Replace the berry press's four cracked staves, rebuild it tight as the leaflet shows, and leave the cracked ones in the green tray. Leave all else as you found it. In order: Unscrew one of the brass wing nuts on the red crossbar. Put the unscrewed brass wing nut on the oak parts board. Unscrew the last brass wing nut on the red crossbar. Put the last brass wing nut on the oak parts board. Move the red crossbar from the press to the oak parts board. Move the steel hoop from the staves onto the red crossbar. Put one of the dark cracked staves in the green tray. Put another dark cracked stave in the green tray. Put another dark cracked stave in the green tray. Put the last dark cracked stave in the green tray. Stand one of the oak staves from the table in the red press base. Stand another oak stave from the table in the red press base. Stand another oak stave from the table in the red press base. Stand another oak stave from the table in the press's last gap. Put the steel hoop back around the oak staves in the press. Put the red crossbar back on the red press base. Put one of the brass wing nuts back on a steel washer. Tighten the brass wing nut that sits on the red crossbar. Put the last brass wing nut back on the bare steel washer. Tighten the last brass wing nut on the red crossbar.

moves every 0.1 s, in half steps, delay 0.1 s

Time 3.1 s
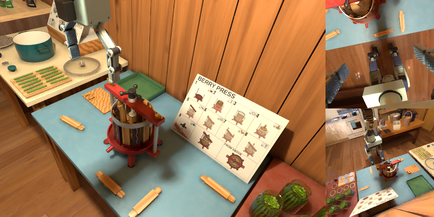C541 R464570367501600500577500436138e401502305

hold
B502502499
B506507498
B511514497
B517520495
B522525493
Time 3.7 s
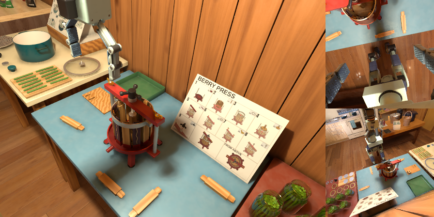C541 R464570371501600501576500435138e400502309

B526529492
B528532492
B528533491
B527533491
B526530492
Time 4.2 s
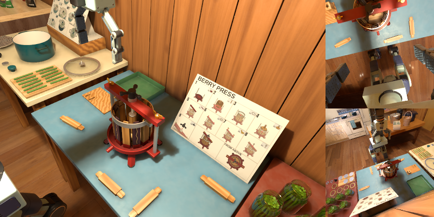C541 R463570391501600500574500433138e397502329

B523527493
B519522494
B514517495
B509510497
hold
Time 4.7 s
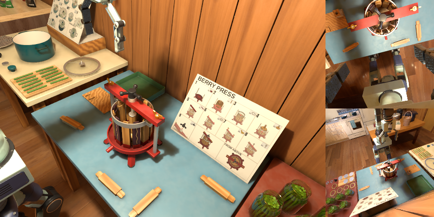C541 R462570406501600500573500431138e395502347

hold
hold
hold
hold
hold
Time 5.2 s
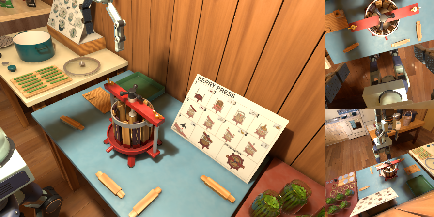C541 R462570406501600500573500431138e395502348

hold
R500506500
R500518500e500518500
R500534500e500536500
R500546500e500544500
R500550500e500542500
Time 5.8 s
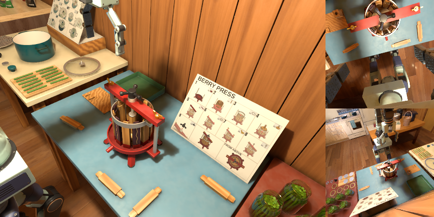C541 R462574406501600500573500431138e395506348

R500546500e500540500
R500542500e500540500
R500536500e500540500
R500522500e500536500
hold
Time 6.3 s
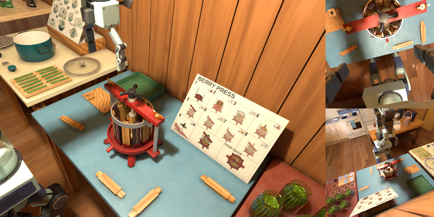C541 R462587406501600500573500431138e395517348

hold
hold
hold
hold
R501504514502502498485
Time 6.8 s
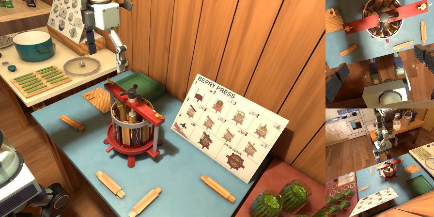C541 R462587406501600500573500431138e395519348

R501510526502506496460
R503518534503510494500
R504524537505514494460
R504528537504516496460
R502530538502516496460
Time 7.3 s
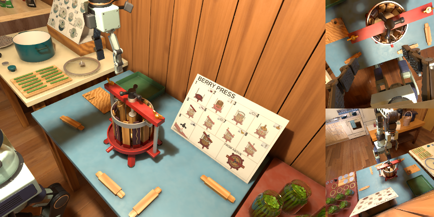C541 R463592414505600503566499425092e396520351

R502528540502516496463
R502528540502514498460
R502528542502514502467
R500530544500516502460
R497532546500516504500
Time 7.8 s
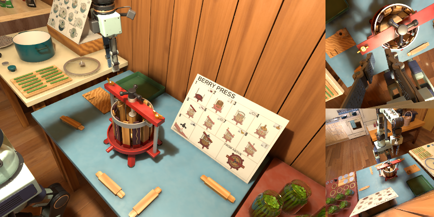C541 R464600425506600503554500416020e399521359

R495536548500516504500
R494550556497518506500
R490562563497516508500
R491562551497510506500
R495548528
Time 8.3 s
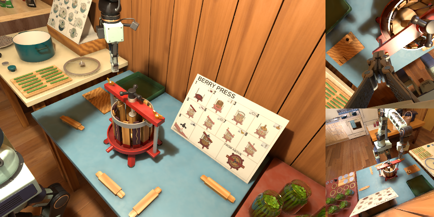C541 R462613441500600500541500409000e405527373

R497526510
R500508502
hold
hold
hold
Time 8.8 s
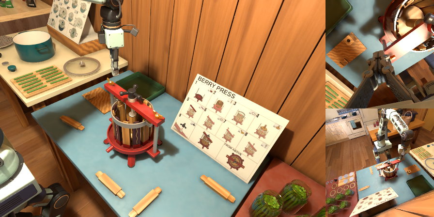C541 R461618443500600500540500408000e406529378

hold
R498524500
R492544499
R470536503
R447514503
R448500481
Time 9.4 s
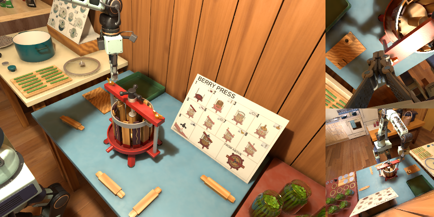C541 R458625443500600500540500408000e406529378

R456500455
R486498442
R518500441
R546500458
R560500484
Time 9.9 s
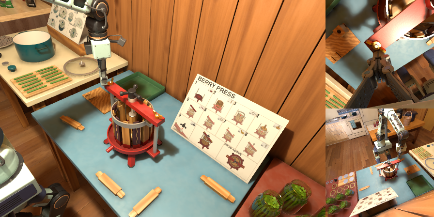C541 R452625433500600500540500408000e401524368

R557500518
R546500543
R516502558
R484502559
R456500542
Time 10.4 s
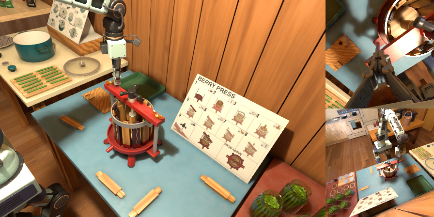C541 R464625438499600500540500408000e407528377

R440500518
R443498486
R452500461
R481500444
R512500439
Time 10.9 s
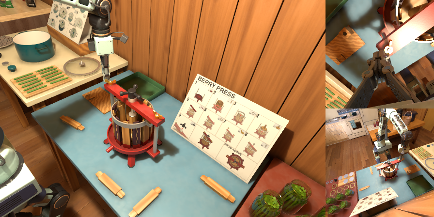C541 R451625440500600500540500408000e402526373

R541500456
R558500480
R559500512
R551500537
R520500556
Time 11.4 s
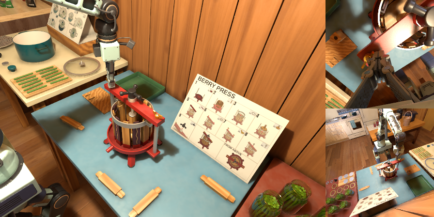C541 R460625432499600500540500408000e405526371

R490502561
R461502546
R443500522
R441498490
R449498465
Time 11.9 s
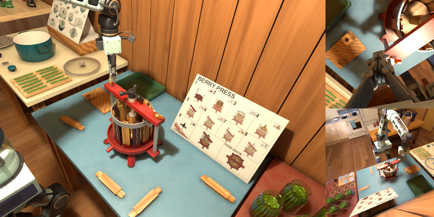C541 R457625443500600500540500408000e405528378

R475500445
R506500438
R537500451
R557500474
R558500508
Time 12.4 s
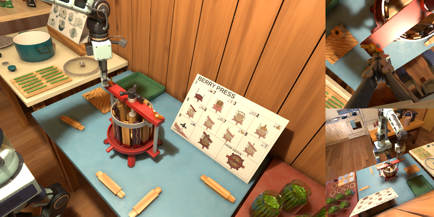C541 R454625431500600500540500408000e401524368

R551500535
R527502553e515524550
R498502560
R465500551
R445500531
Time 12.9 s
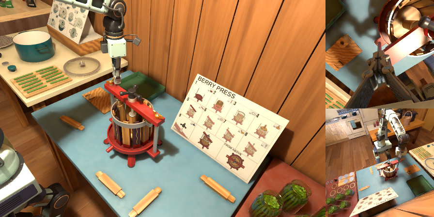C541 R463625440499600500540500408000e407529378

R440500496
R447500469
R471498447
R500498438
R531500449
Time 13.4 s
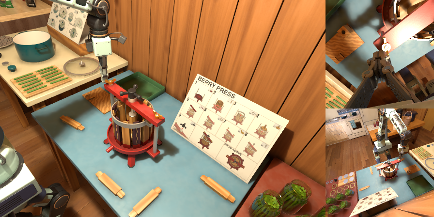C541 R450625438501600500540500408000e400525371

R553500469
R560500502
R553502529
R533502550
R504502561
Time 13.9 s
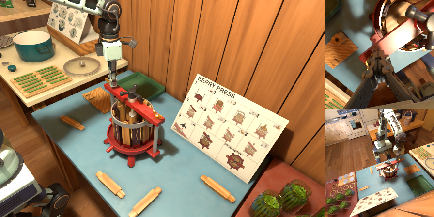C541 R462625433499600500540500408000e405527373

R471500553
R456500536
R490494503
R532492481500500500540
R536494481500500500540
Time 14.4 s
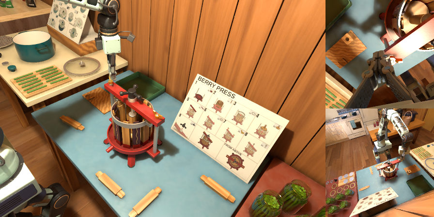C541 R459624443500600500540500408000e405529379

R513498493500500500540
R500500500500500500540
R500500500500500500538
hold
hold
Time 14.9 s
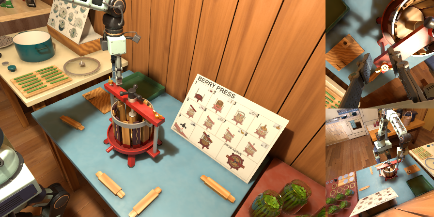C541 R463624441500600500540500408046e407529379

hold
hold
hold
R487500491500504500500
R472498483500508500500
R470496481500510500500
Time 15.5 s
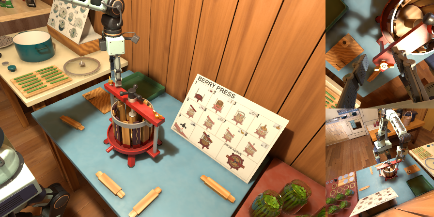C541 R461624440500600500538500408056e406529378

R476496483500508500500
R487498493500504500500
R496500498
hold
R500500500500500500474
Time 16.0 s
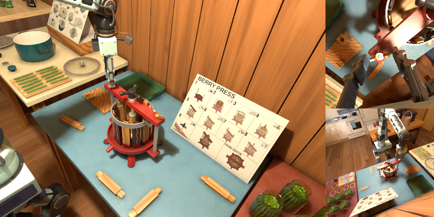C541 R457623437500600500534500406056e403526373

hold
R500500500
hold
hold
hold
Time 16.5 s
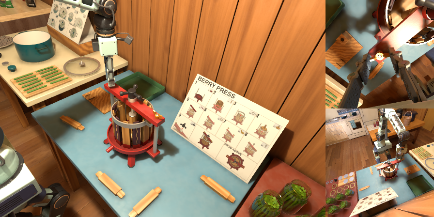C541 R457623437500600500534500406042e403526373

hold
hold
R500498500500452500500
R500496500500404500500
R500496500500388502500
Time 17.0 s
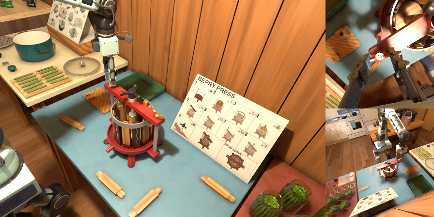C541 R457623437500600500556500417042e403526373

R500494500500386502500
R500494500502386500500
R500494500502394500500
R500474500500436500500
R500452502500478500500
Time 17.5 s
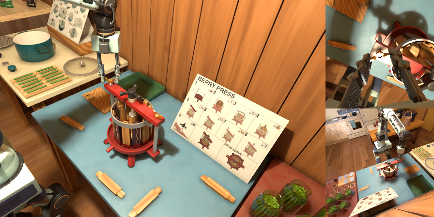C541 R457621437500600500600500504042e406526370

R491452505500500502500
R482466516500510502500
R468508537498524500500
R454550556498538500500
R455580566500542502500
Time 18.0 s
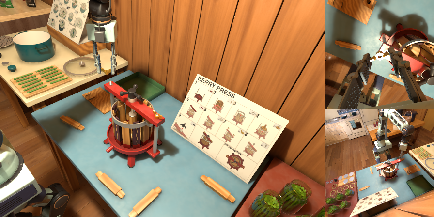C541 R452616443500600499600500495042e405526370

R461592566502542502500e498528564
R467600565502540500500
R468604563500538498500
R470604561500536498500
R468604561502536498500
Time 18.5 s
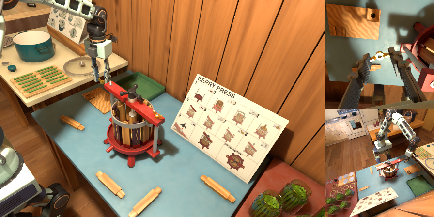C541 R441642461499600499591500458042e405535389

R466604561502536498500
R464602557502534498500
R465604549502526498500
R468598539502518498500
R480576524502510500500
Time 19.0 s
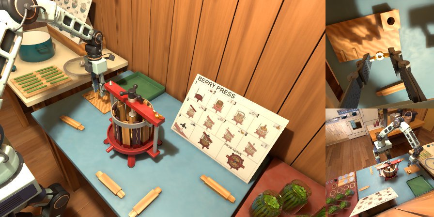C541 R432671476500600499575499433042e403551408

R493550509502504500500
R500524502
hold
hold
hold
hold
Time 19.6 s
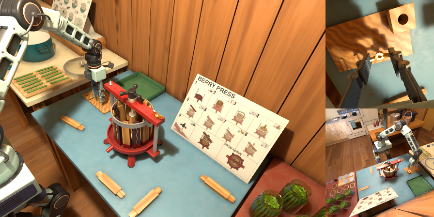C541 R430680478500600500572500431042e402558414

R496514500
R494526499
R496532502
R498528502
R500516500
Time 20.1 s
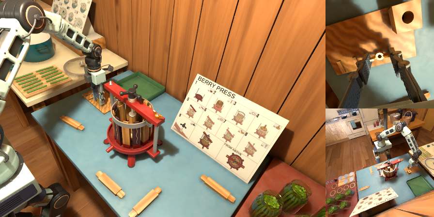C541 R429686478500600499572500431042e402560415

R500504500502500500500
hold
hold
R500504500500500500514
hold
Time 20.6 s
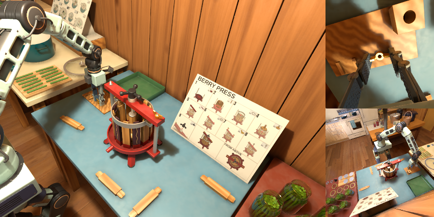C541 R429687478500600500572500431042e403561416

hold
hold
hold
hold
R500472500
R502442498
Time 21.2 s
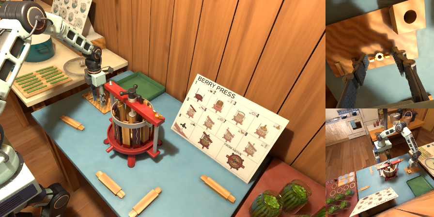C541 R429687478500600500572500431056e403561416

R513424491500502500500
R526420482498506500492
R549416469498512500500
R569414457498516498484
R581420450498516498500
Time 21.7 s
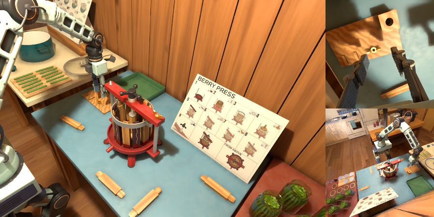C541 R435667474500600500569500428049e403550407

R586426448498516500493
R590432445498516500500
R592436445498516498491
R594438443498514498500
R592440441500514500491
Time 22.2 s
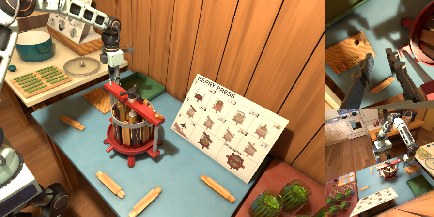C541 R459647459502600499557498418027e410541396

R591446437500514500500e525490474
R589448433500514500490
R588448426500512500500
R584450420500512500488
R577454415500512500500
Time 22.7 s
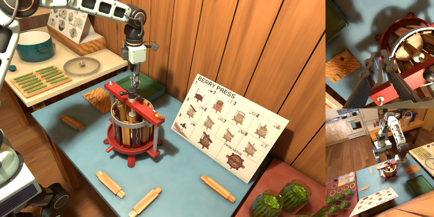C541 R484631441501600500546499411009e418538387

R573456411500510500500
R566458402
R559462397500502502500
R549470394
R542480398500498500500
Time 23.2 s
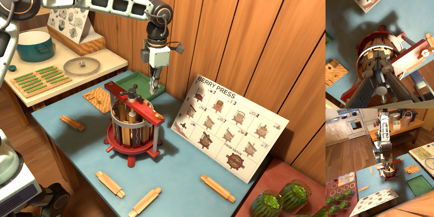C541 R503619415500600500539500408000e425535377

R528498422
R515512453
R506512480
R501506494
hold
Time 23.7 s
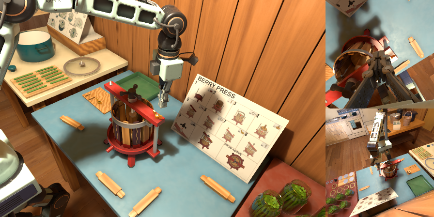C541 R510618396500600501540500408000e427533370

hold
R500524500
R494542499
R472534503
R450512501500500500500
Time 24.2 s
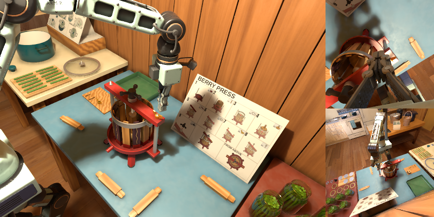C541 R510623396500600500540500408000e428534371

R448500481
R458500456
R488500440
R518500441
R546500460
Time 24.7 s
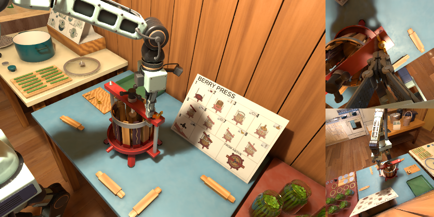C541 R499625389501600500540500408000e419528365

R560500484
R557502518e545532531
R544502545
R514500558
R484500559
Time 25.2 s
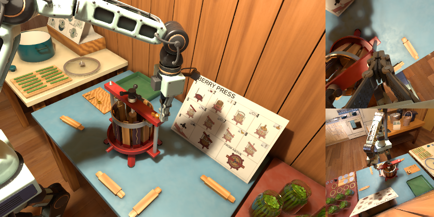C541 R512625388500600500540500408000e429534370

R455500544
R442500520
R443498486
R454498459
R482500442
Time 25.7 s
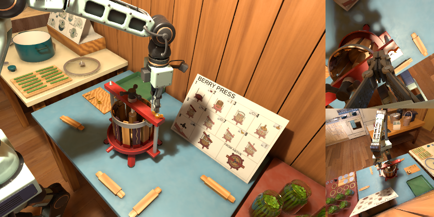C541 R502625396501600500540500408000e422531369

R512500439
R541500456
R558500480
R559502512
R549502537
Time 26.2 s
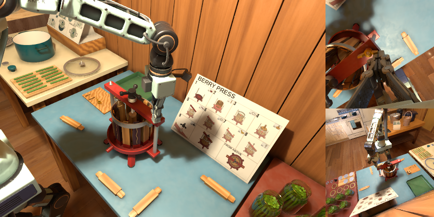C541 R506625384500600500540500408000e424531366

R519502556
R492500561
R461500546
R443500524
R441498490
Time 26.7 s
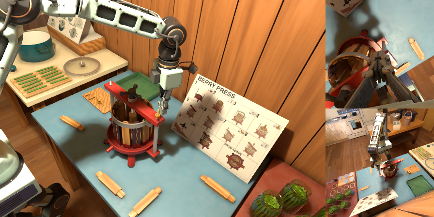C541 R509625396500600500540500408000e427534372

R449498463
R477500445
R506500440
R537500451
R557500472
